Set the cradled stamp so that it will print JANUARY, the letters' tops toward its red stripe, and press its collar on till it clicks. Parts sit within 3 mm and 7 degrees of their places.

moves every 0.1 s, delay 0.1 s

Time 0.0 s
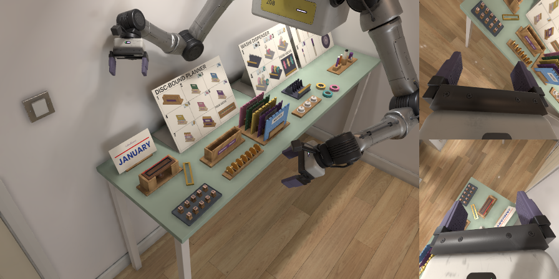C541 R433642496498565424400499502094e479658582 L556683426431568525516481597094e656651460

hold
B500500503
B500500511
B500500523
B500500535
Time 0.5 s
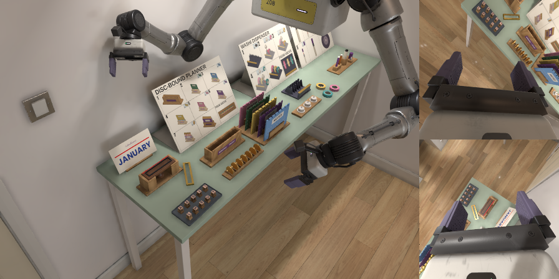C541 R434642492500565424400499500094e478658580 L559683425431568523514481597094e657651461

B500500545
B500500555
B500500562
B500500569
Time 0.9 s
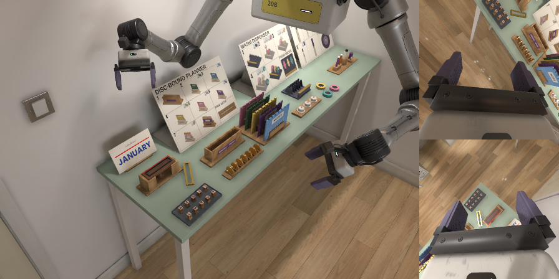C541 R445642472511565424401499486094e476658567 L578683424428568513499481598094e668651472

B500500574
B500500577
B500500578
B500500578
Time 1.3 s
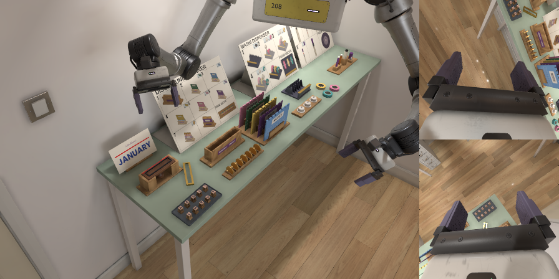C541 R467642443527565429407499464094e476658544 L608683426427568496477481596094e684651493

B500500576
B500500572
B500500567
B500500559
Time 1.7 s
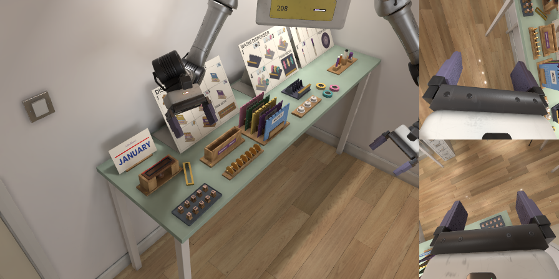C541 R495642421543565437417499444094e481658520 L636683436430568480457481588094e696651519

B500500551
B500500540
B500500530
B500500519
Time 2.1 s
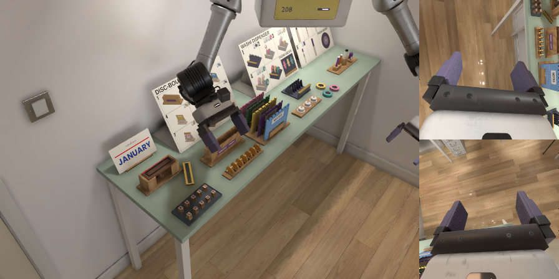C541 R515642410551565443426499433094e488658505 L652683445433568470444481581094e700651537

hold
hold
hold
hold
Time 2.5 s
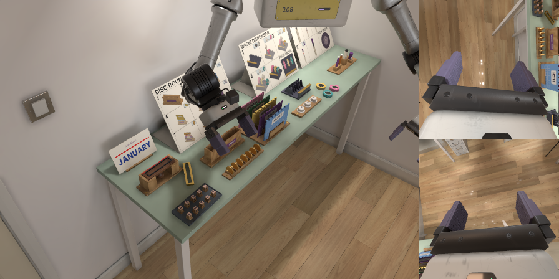C541 R518642408552565444428499431094e490658502 L655683446434568469443481580094e700651541

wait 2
R501501500499499502500
R503502500498497504500
R506504500498494507500
R508506500497492510500
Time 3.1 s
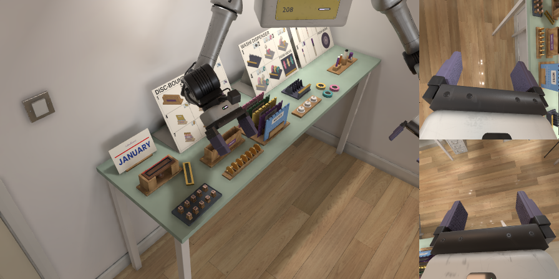C541 R519642408552565445429496430094e489657502 L655683446434568469443481580094e700651541

R509508500495489513500
R511510500494487515500e497497497
R512512500494485518500e497496496
R514514502494482520500e495495495
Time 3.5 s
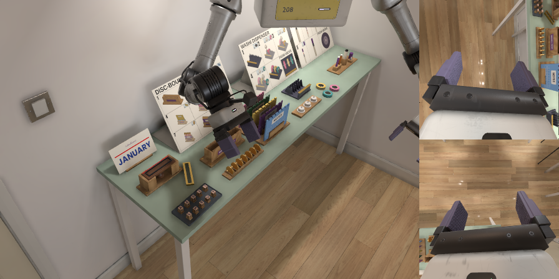C541 R522646408547571448443479420094e487656501 L654683447434568469443481580094e700651541

R514516503493479523500e493494495
R514519504492476525500e493494496
R513521505492474526500e492493496
R511523507493472528500e491493496
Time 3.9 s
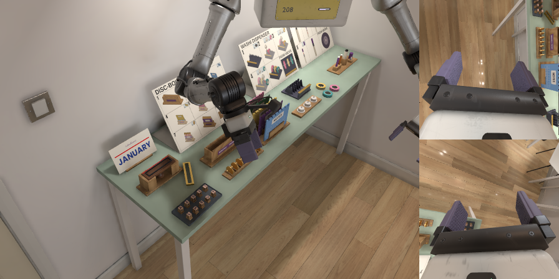C541 R529653409537580453481456412094e485654499 L655683446434568469443481580094e700651541

R510525509494469530500e490492496
R508528511494467531500e490492496
R505529512495465531500e489492497
R502531514497463532500e489491497
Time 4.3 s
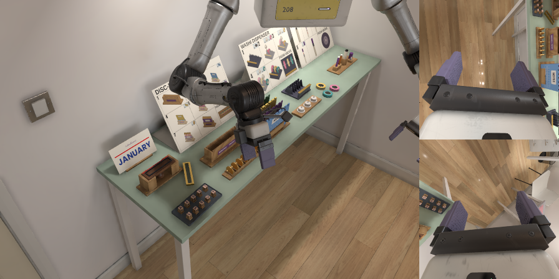C541 R533664413520588457542453423094e481650497 L655683446434568469443481580094e700651541

R499532516498462533500e489491497
R495532517499461533500e488491498
R492533519501460534500
R488532520503459534500
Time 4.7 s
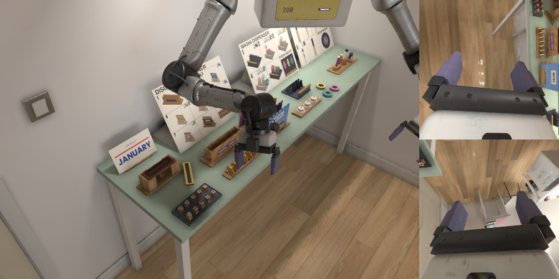C541 R533678420499591459592485465094e476647496 L655683447434568469443481580094e700651541

R485532521506459534500
R481531523507460534500
R479530524508460533500
R476528524510461532500
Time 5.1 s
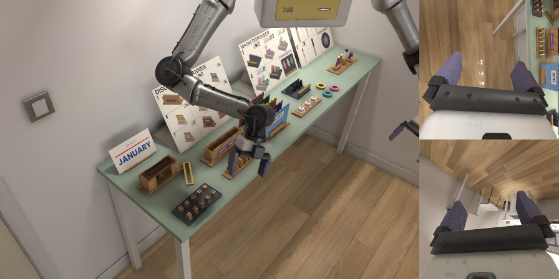C541 R526692429478587457590535525094e470642495 L655683446434568469443481580094e700651541

R474526524511463532500
R474524525512465531500
R473522525513467530500
R472519524514468528500
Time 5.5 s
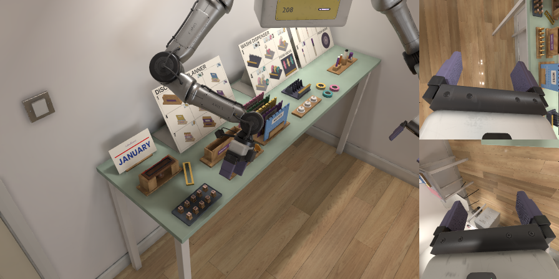C541 R515704440462580453537560571094e465638497 L655683446434568469443481580094e700651541

R472517524514470526500
R472515524514473525500
R475512522513475523500
R476510521512477521500
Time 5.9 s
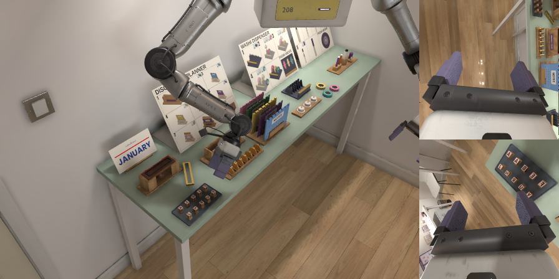C541 R503711450454572449477546586094e460634498 L655683447434568469443481580094e700651541

R477509520511480519500
R479508518510483517500e494493501
R483506515509485514500
R486504512508488512500
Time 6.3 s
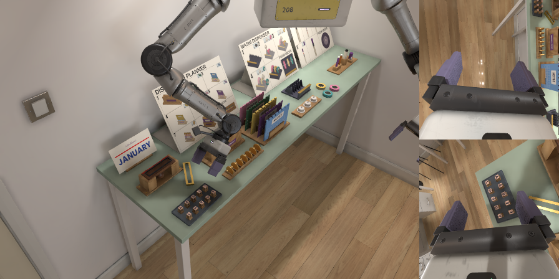C541 R493715459450567445441520578094e456631500 L655683447434568469443481580094e700651541

R488504511507490510500
R491503507505493507500
R494501505503496504500
R498500502501498502500
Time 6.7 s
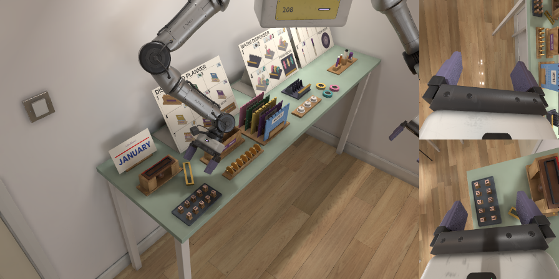C541 R488717463448565444428502569094e455629501 L655683447434568469443481580094e700651541

hold
hold
R506505498500500500460
R512510495500500500460
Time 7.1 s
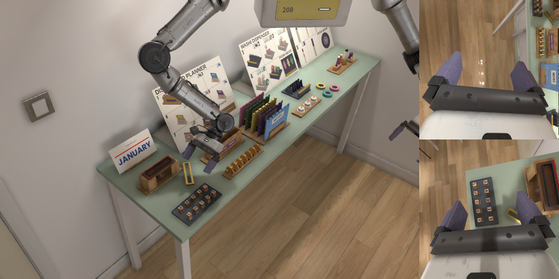C541 R487717464448564444426500568094e454629501 L655683446434568469443481580094e700651541

R519517493501500499460
R521522492501499499460
R522528492501498499460
R520532493502498498460
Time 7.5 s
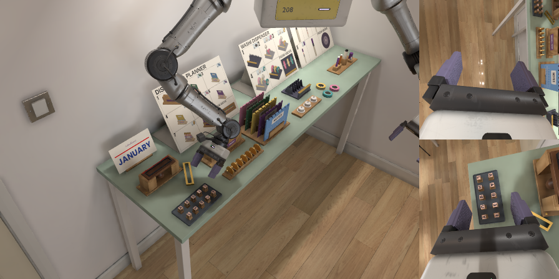C541 R494724461449565444426500567071e461635498 L655683446434568469443481580094e700651541

R515531495502499498467e524517494
R510526497
R506519498
R504513499
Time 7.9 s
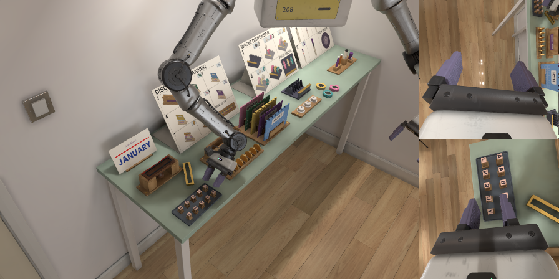C541 R501737458451567444425500566035e472643496 L655683446434568469443481580094e700651541

hold
R501502500
hold
R500500500
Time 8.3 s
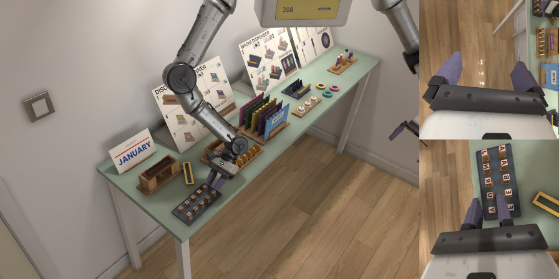C541 R502740458451567444425500566029e474646496 L655683446434568469443481580094e700651541

R500500500
R500506500
R500512500
R501514500
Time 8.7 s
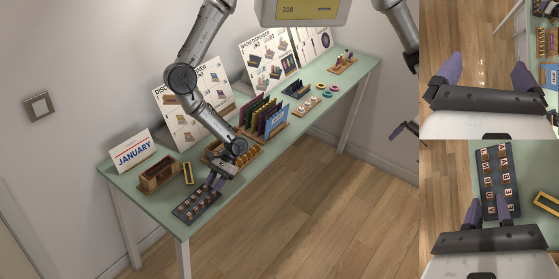C541 R502742458451567444425500566029e475646496 L655683446434568469443481580094e700651541

R500514500
R500512501
R500508501
R500504500
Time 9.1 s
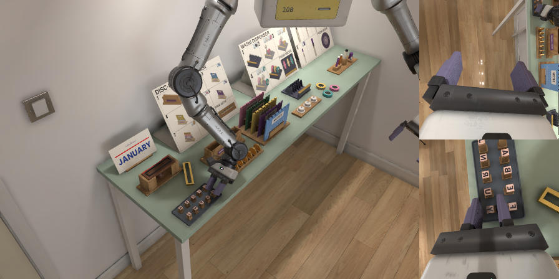C541 R502748458451567444425500566029e479649497 L655683447434568469443481580094e700651541

hold
hold
R500500500500500500471
hold
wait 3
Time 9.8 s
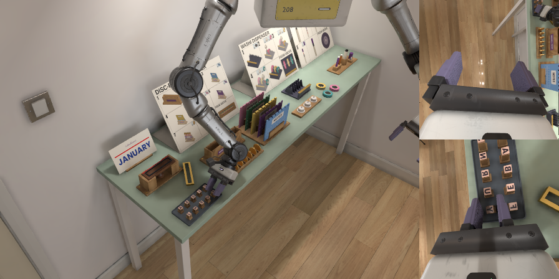C541 R502748458451567444425500566029e480650497 L655683446434568469443481580094e700651541

hold
hold
hold
R500498500
